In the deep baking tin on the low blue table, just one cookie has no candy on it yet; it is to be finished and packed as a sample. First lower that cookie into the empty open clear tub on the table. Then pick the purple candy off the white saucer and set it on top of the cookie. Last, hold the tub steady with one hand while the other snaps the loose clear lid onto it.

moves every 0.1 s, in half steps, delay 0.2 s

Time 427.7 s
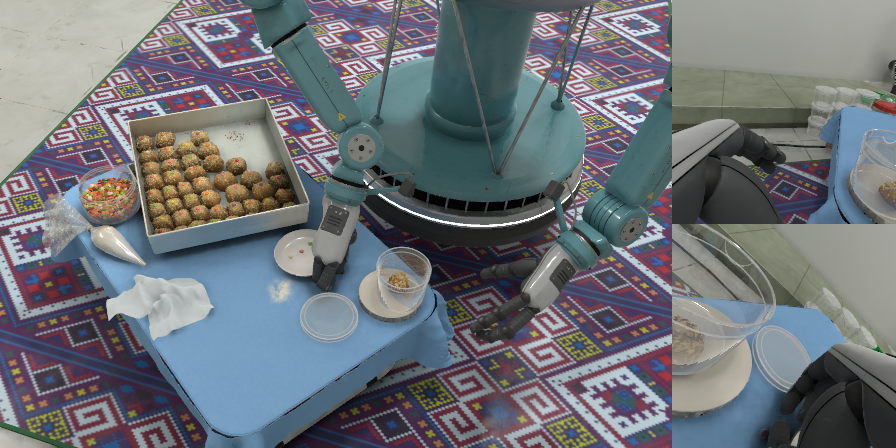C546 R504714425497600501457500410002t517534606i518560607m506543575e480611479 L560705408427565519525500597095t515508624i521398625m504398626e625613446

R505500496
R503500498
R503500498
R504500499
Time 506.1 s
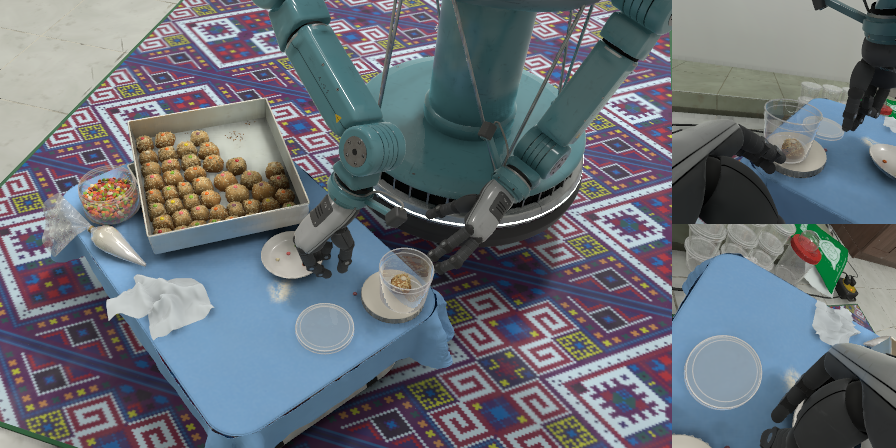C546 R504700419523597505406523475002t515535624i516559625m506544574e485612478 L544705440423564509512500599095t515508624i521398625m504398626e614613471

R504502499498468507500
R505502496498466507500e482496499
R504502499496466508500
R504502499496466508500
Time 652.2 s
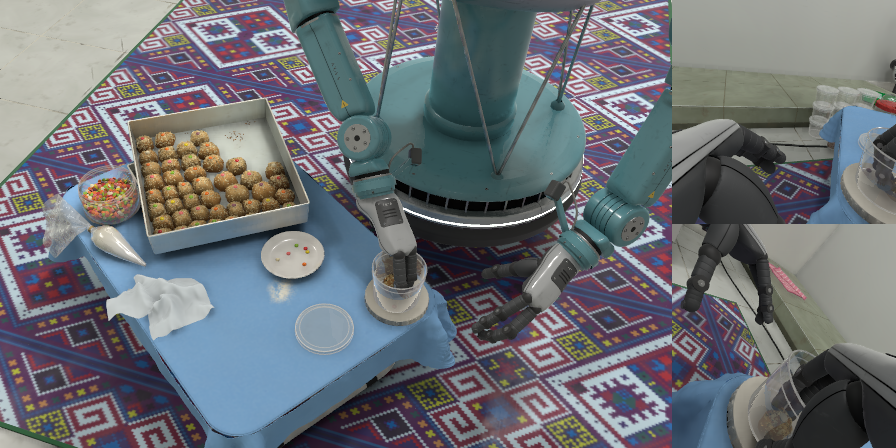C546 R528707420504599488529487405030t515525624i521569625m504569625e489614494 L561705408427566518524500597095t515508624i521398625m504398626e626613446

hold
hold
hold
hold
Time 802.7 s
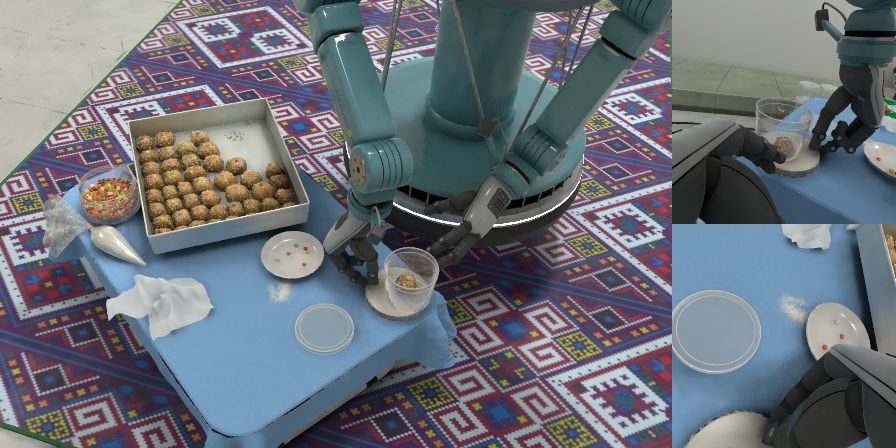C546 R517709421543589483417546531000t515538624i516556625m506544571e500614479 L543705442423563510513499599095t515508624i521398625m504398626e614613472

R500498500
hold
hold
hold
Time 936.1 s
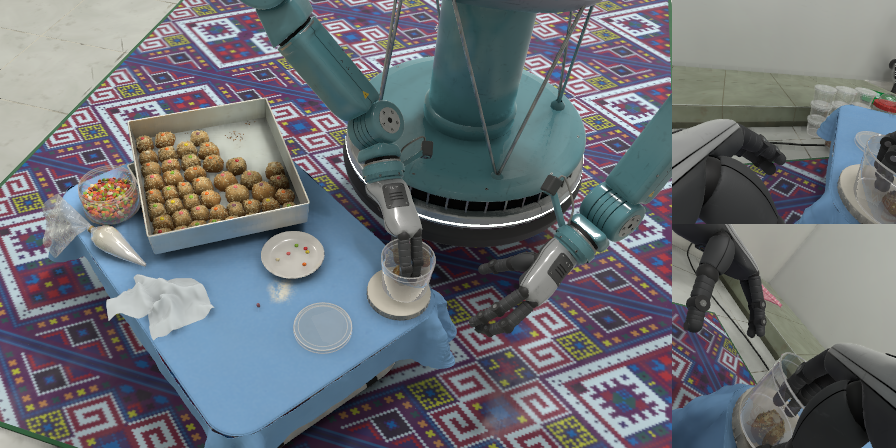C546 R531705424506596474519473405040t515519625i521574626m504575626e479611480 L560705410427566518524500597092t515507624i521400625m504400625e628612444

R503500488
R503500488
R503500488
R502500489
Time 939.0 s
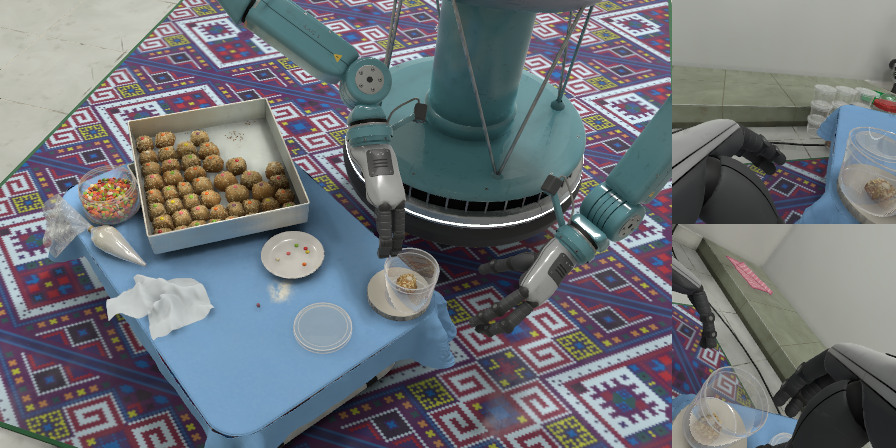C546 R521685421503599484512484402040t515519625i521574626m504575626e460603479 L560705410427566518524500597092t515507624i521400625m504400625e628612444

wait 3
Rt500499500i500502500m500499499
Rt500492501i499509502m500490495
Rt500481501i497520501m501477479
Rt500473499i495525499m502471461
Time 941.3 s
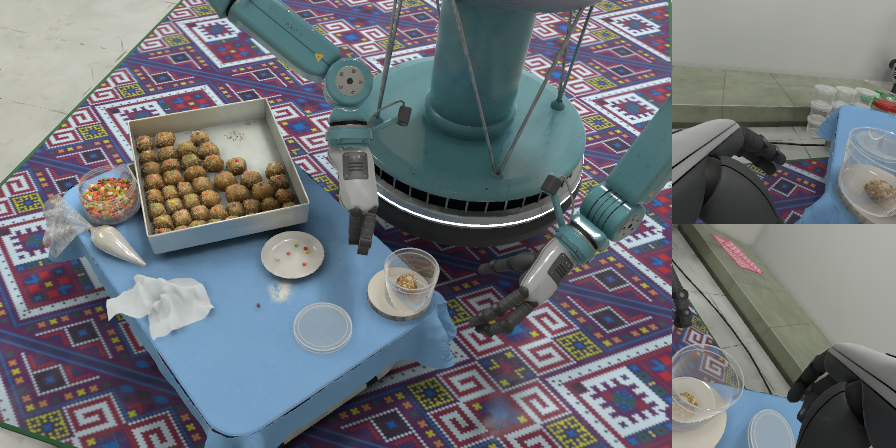C546 R512685420501599488503488401028t516516608i517573608m506544574e456601480 L560705410427566518524500597092t515507624i521400625m504400625e628612444

R457510492504514499500t501509500i501495500e488492497
R455512493504516499500i501495500e489492495
R454514491503516500500t500506500i500497500
R455516493503514500500i500499500
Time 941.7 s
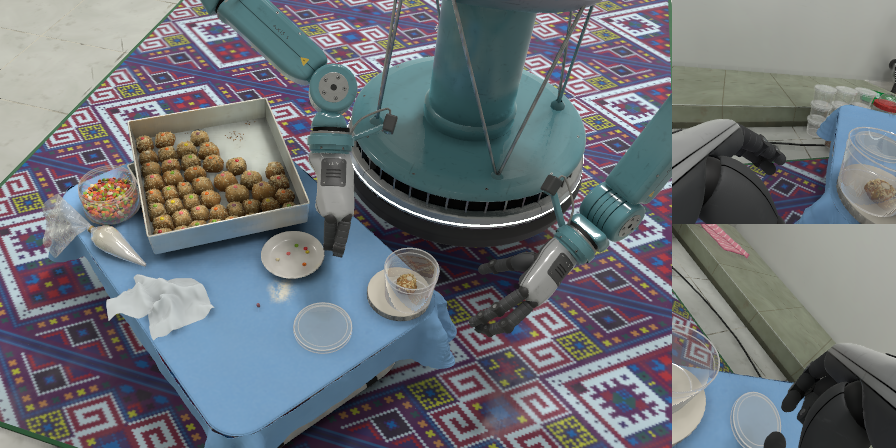C546 R503688418500600490493490401011t517527607i518563608m506543574e454600480 L560705410427566518524500597092t515507624i521400625m504400625e629612444

R455520493504514499500t500501498i501494497m500500499
R456520490504516499500t500499500i500499500m500500501
R456524490503516500500t501502500m500500501
R459528491503516500500t501506498i501495498m500500499
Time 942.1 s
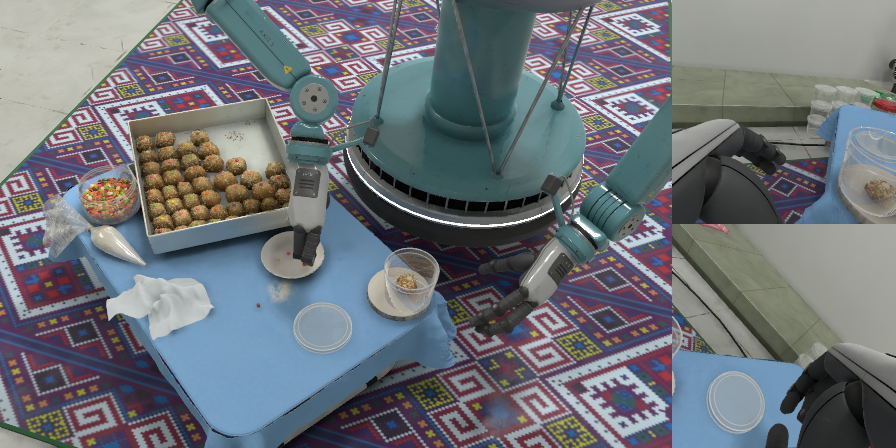C546 R493691417499600493482493402004t517532606i519559607m506543573e454599481 L560705410427566518524500597092t515507624i521400625m504400625e628612444

R461530491504514502500t500501500i499501500m500501500
R464532492504512502500t500501500i500501500m500501500
R469534491503510500500m500500501e515506484
R470536492503508500500
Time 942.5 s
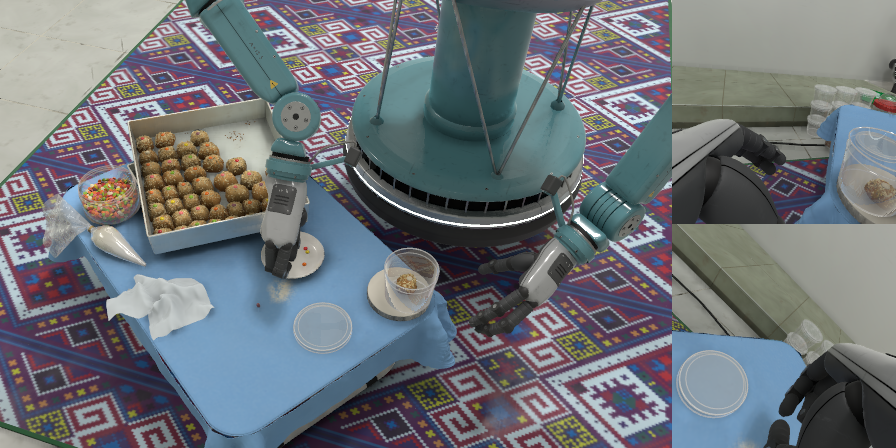C546 R484697415498600496471495404001t518535605i519557607m506544573e456601479 L560705410427566518524500597092t515507624i521400625m504400625e628612444

R471534491501508502500
R472532493501508502500
R478530494503506500500
R481526494501504502500
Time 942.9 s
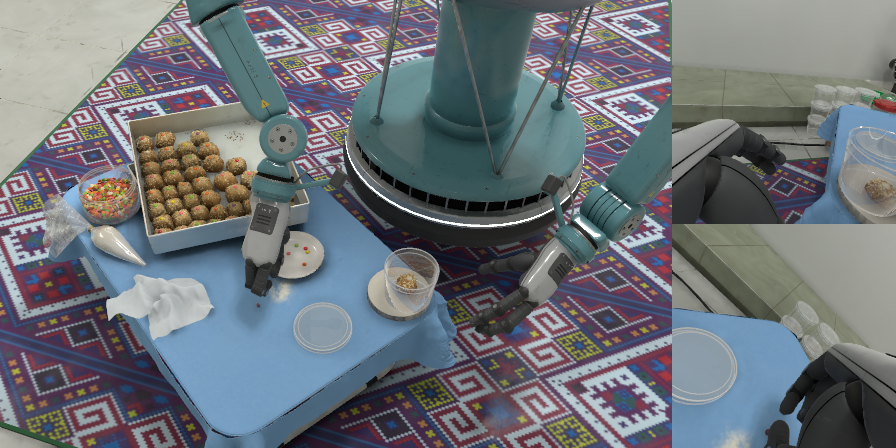C546 R478705413497600498465497406002t518534606i519559607m506544574e461603476 L560705410427566518524500597092t515507624i521400625m504400625e628612444

R484522495501504502500
R488518497501504502500
R490512497500504500500
R496508498500502500500
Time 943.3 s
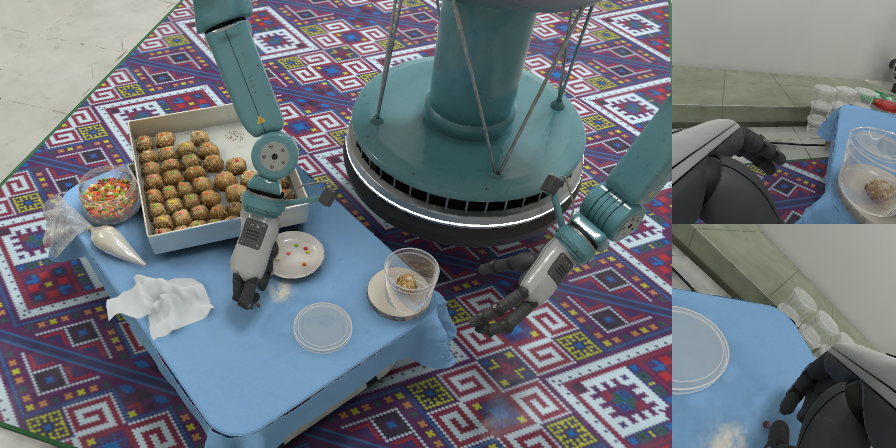C546 R474710412497600499462498408002t518534606i519559607m506544574e465605474 L560705410427566518524500597092t515507624i521400625m504400625e628612444

R497504500
hold
hold
R505504496
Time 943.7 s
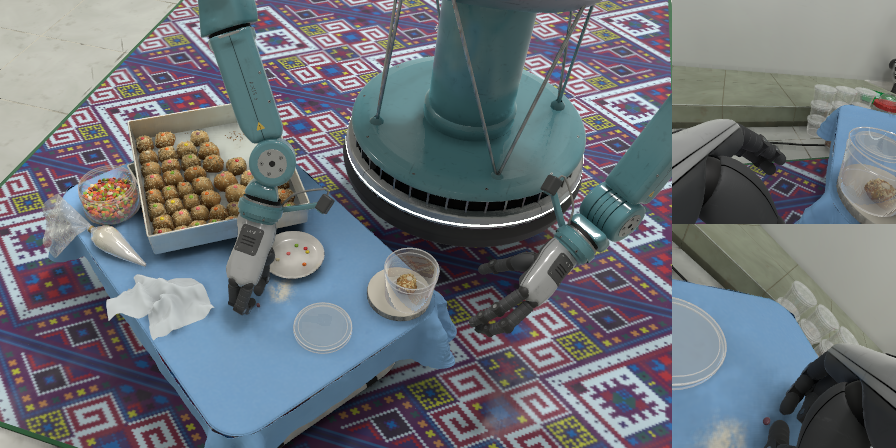C546 R473712412496600499461498408002t518534606i519559607m506544574e466605473 L560705410427566518524500597092t515507624i521400625m504400625e628612444

R509508491
R507510492
R503510498
R500510500
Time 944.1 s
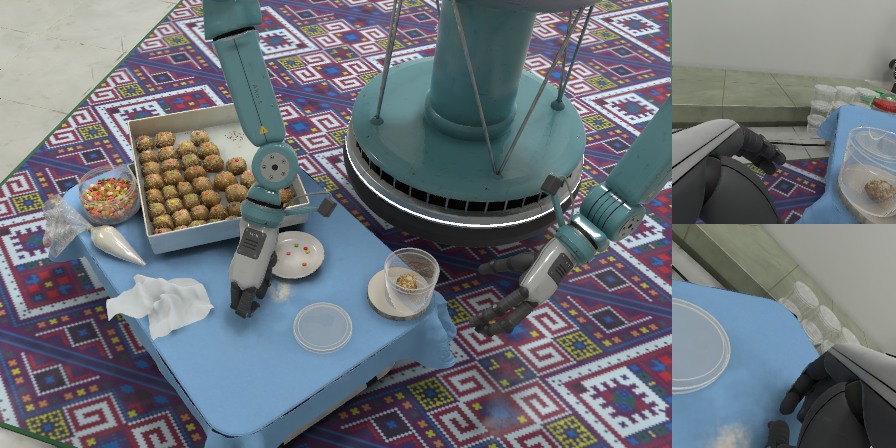C546 R474713411496600499461498408002t518534606i519559607m506544574e469606472 L560705410427566518524500597092t515507624i521400625m504400625e628612444

R500508500
R500506500
hold
hold
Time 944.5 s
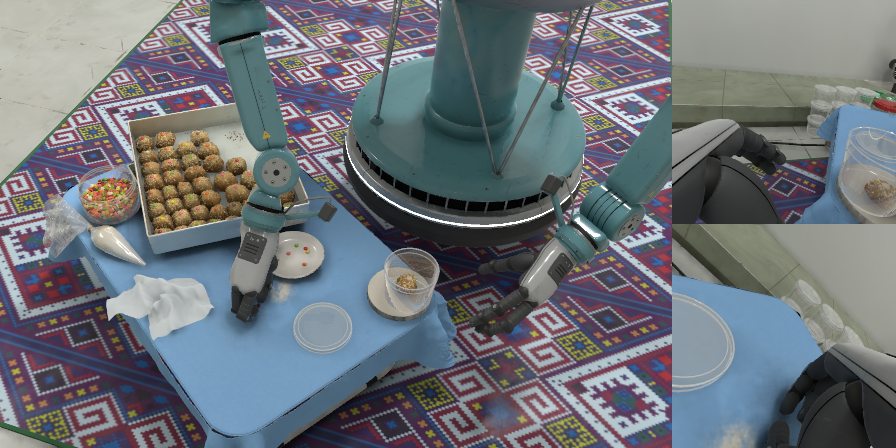C546 R474715411496600499461498408002t518534606i519559607m506544574e471607471 L560705410427566518524500597092t515507624i521400625m504400625e628612444

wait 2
R498504501
R498506501
hold
R500502500
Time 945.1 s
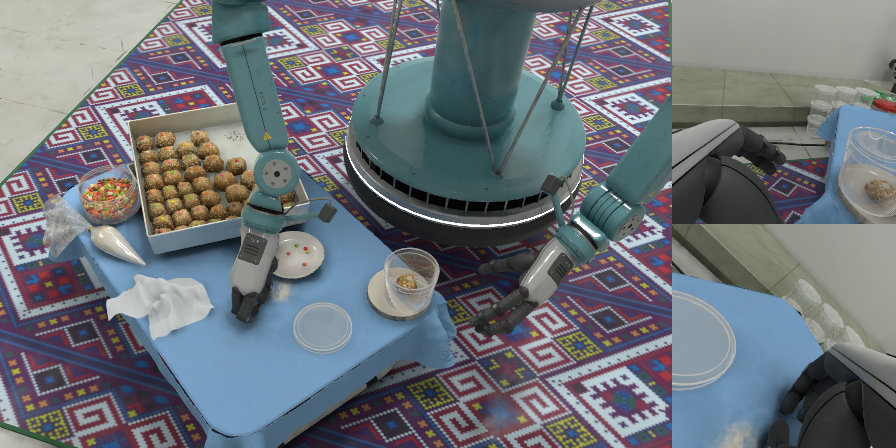C546 R474715411496600499461498408002t518534606i519559607m506544574e472607471 L560705410427566518524500597092t515507624i521400625m504400625e628612444

hold
Ri499501501
hold
hold
Rt500500501
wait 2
Rt500504500i500496501
hold
Rt500504500i500495500
Ri501495500
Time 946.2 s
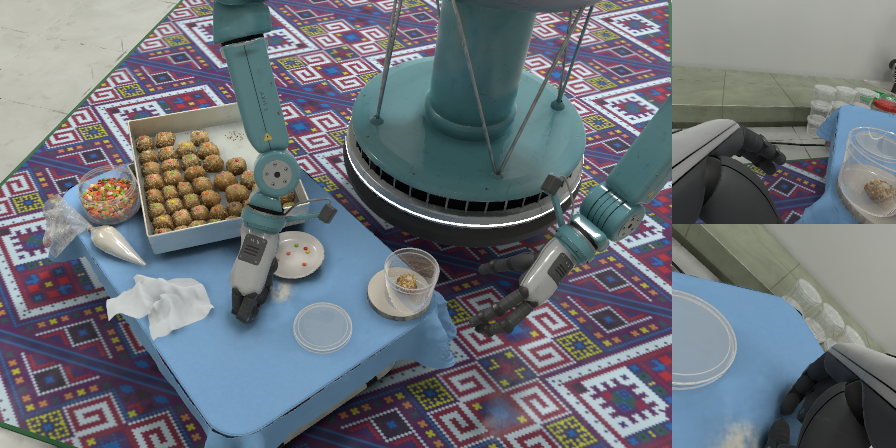C546 R474715410496600499461498408000t518537606i518557608m506543574e472607471 L560705410427566518524500597092t515507624i521400625m504400625e628612444

Rt500502500i501495500
Rt500498500
Rt500499499i500499499m500500499
Rm500500497
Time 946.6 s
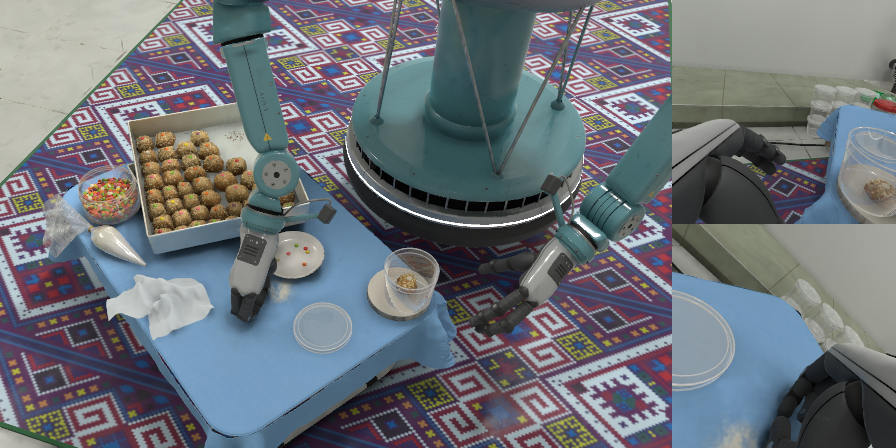C546 R474715410496600499461497408000t518538607i519554608m506543574e472607471 L560705410427566518524500597092t515507624i521400625m504400625e628612444

Rt500503499i500498499
Ri500498500m500500497
Rt500502500m500500498
Rm500500498
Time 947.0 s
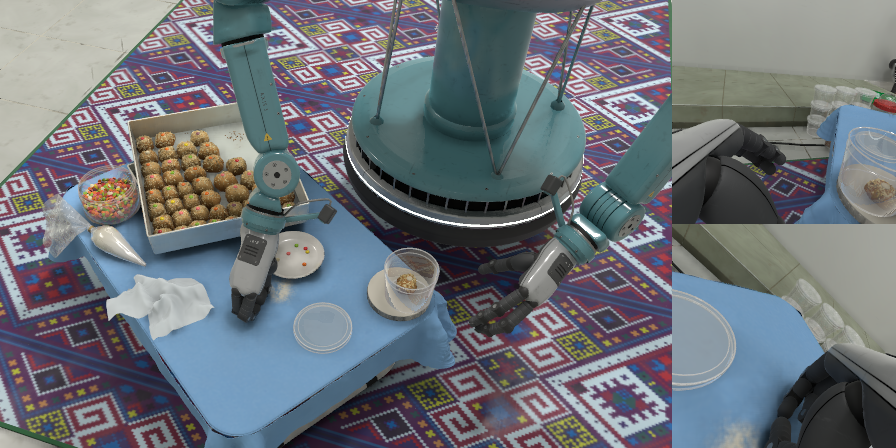C546 R474715410496600499461498408000t518538606i519553608m506544571e472607471 L560705410427566518524500597092t515507624i521400625m504400625e628612444

hold
R501504502500500500500
hold
hold
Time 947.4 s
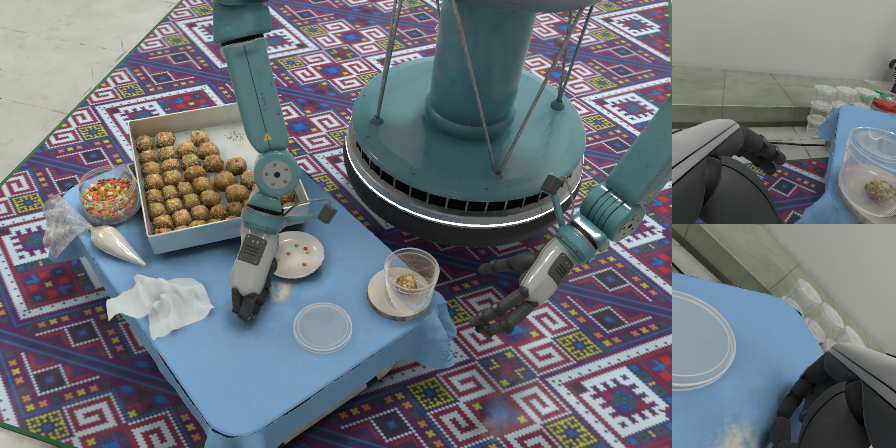C546 R474715410496600499461497408000t518538606i519553608m506544569e472607471 L560705410427566518524500597092t515507624i521400625m504400625e628612444

hold
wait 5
R501502502
R501500502
R500498503
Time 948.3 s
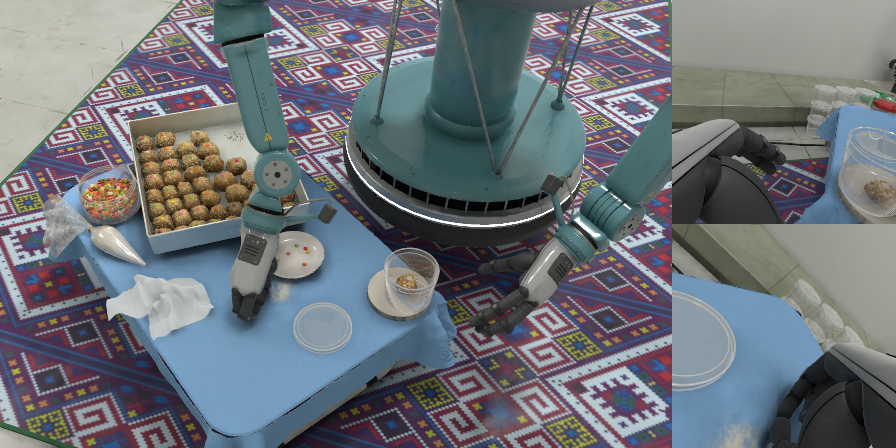C546 R474715410496600499461497408000t518538606i519553608m506544569e472607471 L560705410427566518524500597092t515507624i521400625m504400625e628612444

R500496503
R500492500
R500490500
R502486499
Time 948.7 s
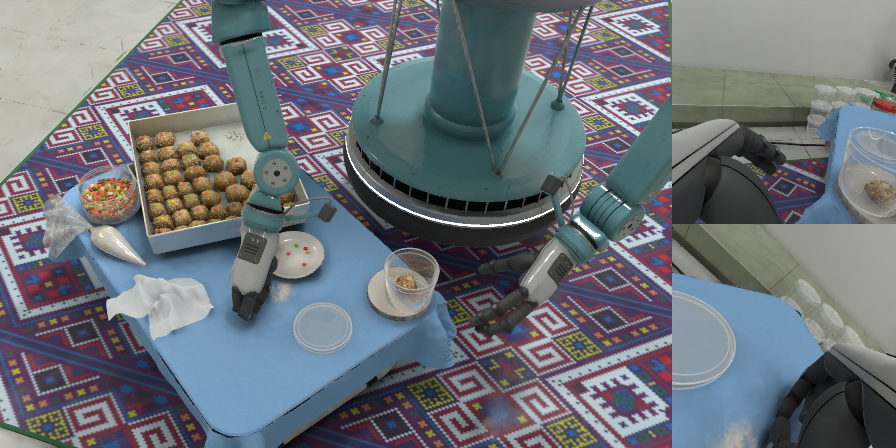C546 R474715411496600499461498408000t518538606i519553608m506544569e471607472 L560705410427566518524500597092t515507624i521400625m504400625e628612443

R500486500
R499488498
R499490498
hold
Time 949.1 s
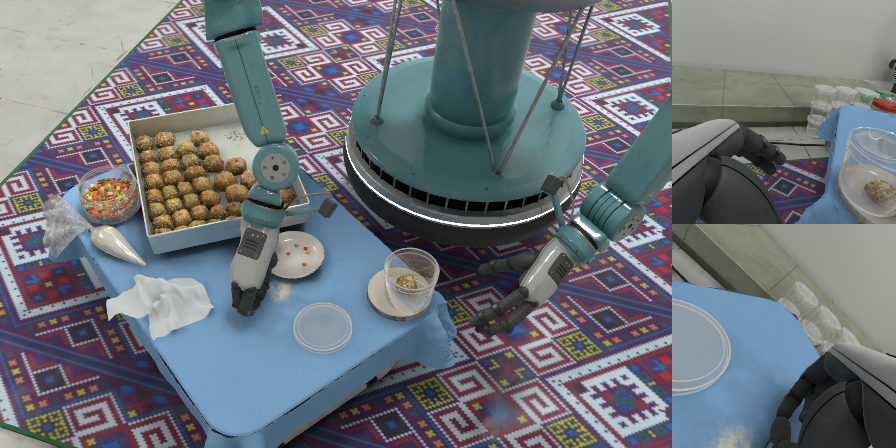C546 R474712411496600499461498408000t518538606i519553608m506544569e467606473 L560705410427566518524500597092t515507624i521400625m504400625e628612444

R500496500
hold
hold
hold
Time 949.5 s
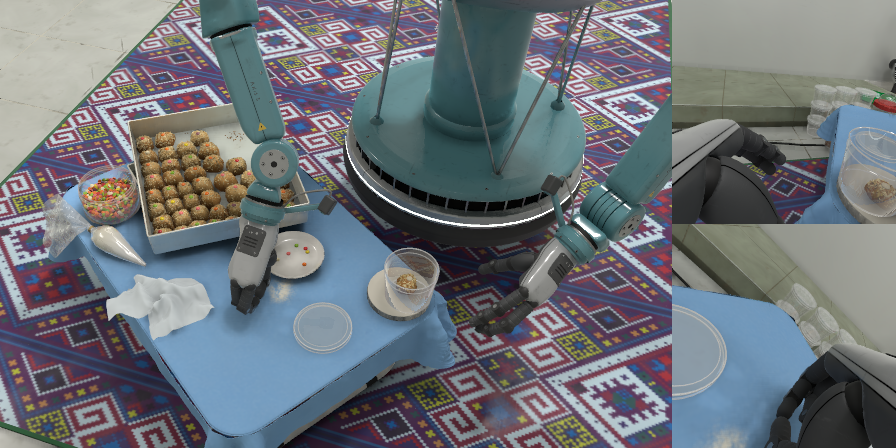C546 R474711411496600499461498408000t518538606i519553608m506544569e466605473 L560705410427566518524500597092t515507624i521400625m504400625e628612444

R504500502
R510498503e495498496
R516494505
R519492506
R527490510
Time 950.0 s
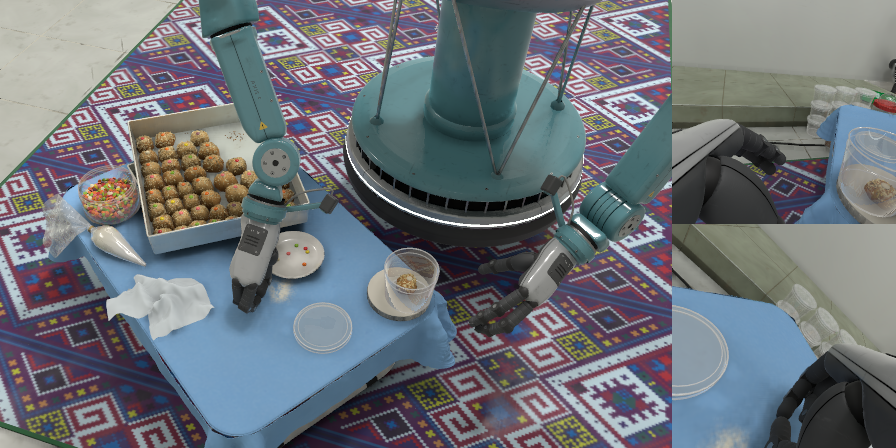C546 R475710411496600499461497408000t518538606i519553608m506544569e465605473 L560705410427566518524500597092t515507624i521400625m504400625e629612444

R534490510
R540490510499500498500
R543488511
R547488513
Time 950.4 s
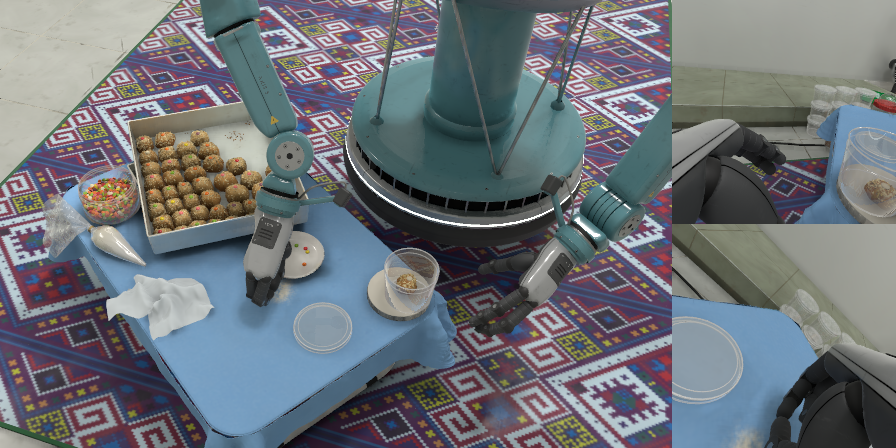C546 R482708413496600499461498408000t518538606i519553608m506544569e465606475 L560705410427566518524500597092t515507624i521400625m504400625e629612444

R551492515
R551496515
R551498515e519508499
R551502515
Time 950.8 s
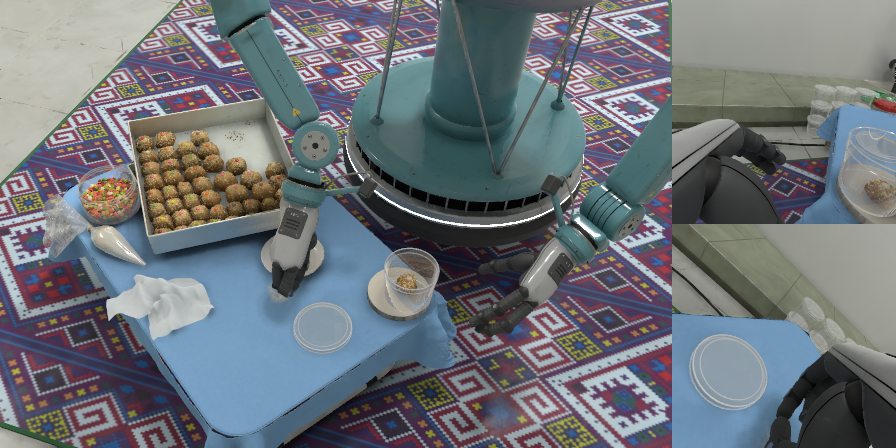C546 R492706416497600498461497408000t518538606i519553608m506544569e468607477 L560705410427566518524500597092t515507624i521400625m504400625e629612444

R549506513
R548510515
R544510513
R542510514
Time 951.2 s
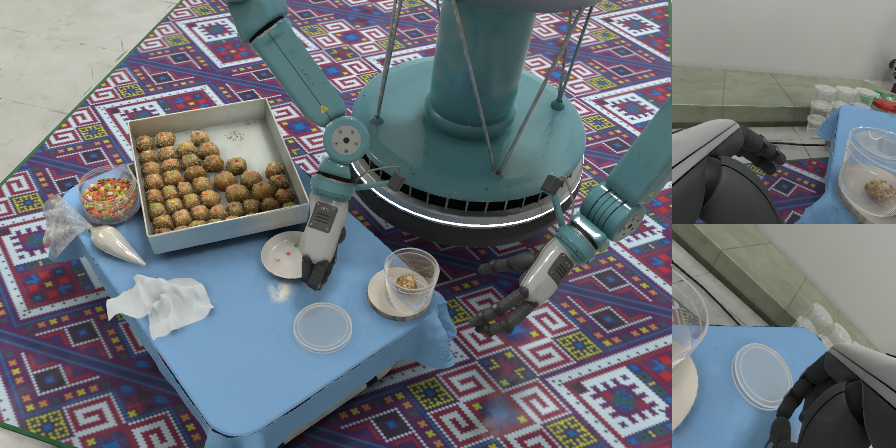C546 R502707419497600498461497408000t518538606i519553608m506544569e474610477 L560705410427566518524500597092t515507624i521400625m504400625e629612444

R538510512
R531510509
R526508508
R519506506
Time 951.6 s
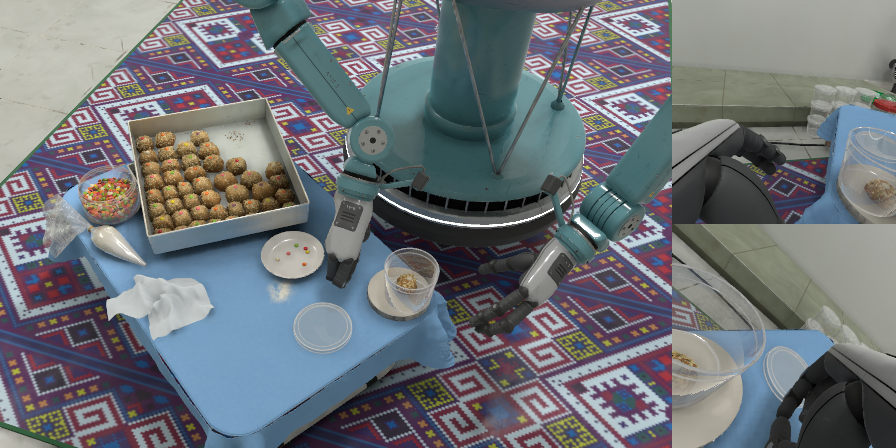C546 R511709421497600498461497408000t518538606i519553608m506544569e480612478 L560705410427566518524500597092t515507624i521400625m504400625e629612444

R511504502
R506502501
hold
hold
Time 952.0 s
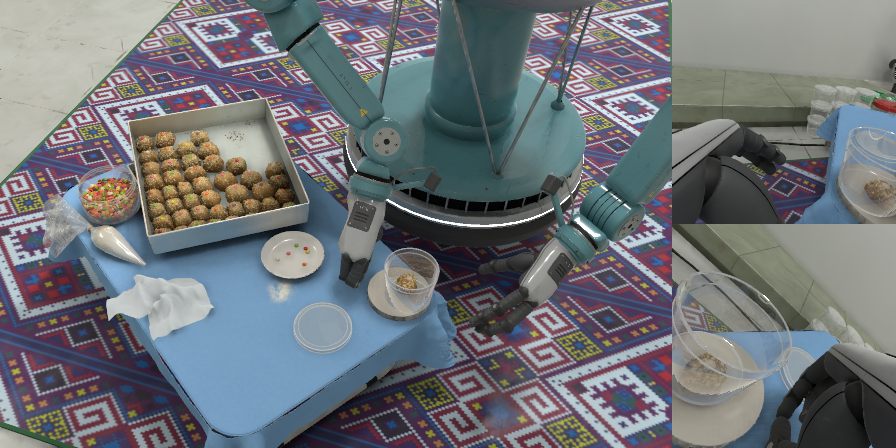C546 R514710422497600498461497408000t518538606i519553608m506544569e483612478 L560705410427566518524500597092t515507624i521400625m504400625e629612444

hold
R502500499 L500500503
R505502496 L500500507
R509502496 L501500514
R511502495 L501500519
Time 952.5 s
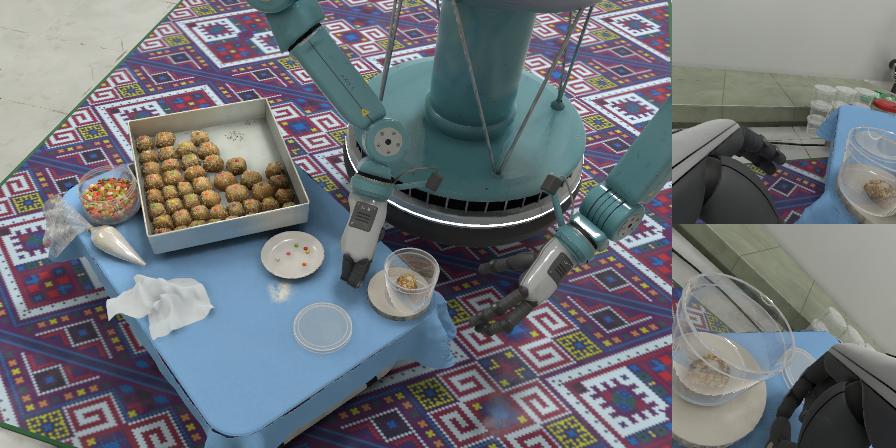C546 R515710422497600498461497408000t518538606i519553608m506544569e484612478 L560705411427566518524500597092t515507624i521400625m504400625e629612444

R514502495501498502500 L501500522
R515502494 L501500524
R511502495 L500500527
R506500495 L499500526
